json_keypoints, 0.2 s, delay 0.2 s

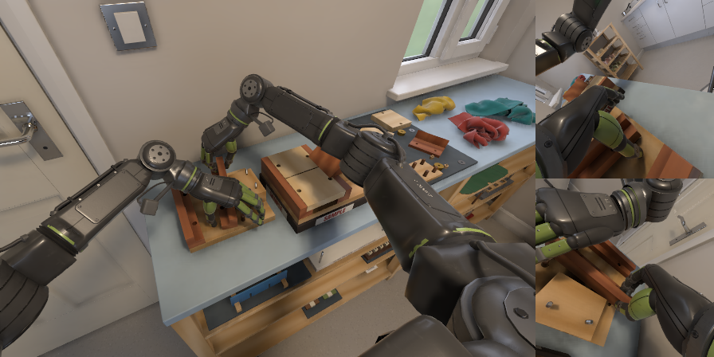R 606 -151 83, 13 3 -99, 3 100 4, 13, tips 17 32 124, 22 61 126, 6 59 124, -10 43 56, -22 42 51. L 439 -128 45, -12 -21 -97, 51 82 -25, 96, tips 15 12 122, 21 -106 124, 4 -106 125, -13 -107 122, -28 -104 102. Base. Camera 94 -38 513, 65 -33 -69, -45 -89 0
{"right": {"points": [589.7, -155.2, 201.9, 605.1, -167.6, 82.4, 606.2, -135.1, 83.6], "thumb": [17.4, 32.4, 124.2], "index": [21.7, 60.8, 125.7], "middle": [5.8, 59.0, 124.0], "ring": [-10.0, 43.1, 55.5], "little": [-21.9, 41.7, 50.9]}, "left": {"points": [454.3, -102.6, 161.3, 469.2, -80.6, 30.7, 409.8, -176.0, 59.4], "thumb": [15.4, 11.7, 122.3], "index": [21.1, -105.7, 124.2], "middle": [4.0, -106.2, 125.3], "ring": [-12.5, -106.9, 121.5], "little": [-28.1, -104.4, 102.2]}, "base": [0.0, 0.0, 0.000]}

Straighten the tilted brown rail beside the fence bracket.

{"right": {"points": [590.6, -153.5, 201.4, 606.0, -159.7, 82.1, 606.7, -139.4, 82.9], "thumb": [17.9, 66.3, 108.2], "index": [19.7, 39.4, 116.7], "middle": [5.0, 46.8, 118.8], "ring": [-10.1, 43.4, 55.3], "little": [-21.6, 41.7, 50.9]}, "left": {"points": [456.9, -97.8, 147.7, 469.1, -79.5, 16.2, 410.0, -173.9, 48.8], "thumb": [12.5, 7.0, 123.0]}, "base": [0.0, -0.1, 0.000]}
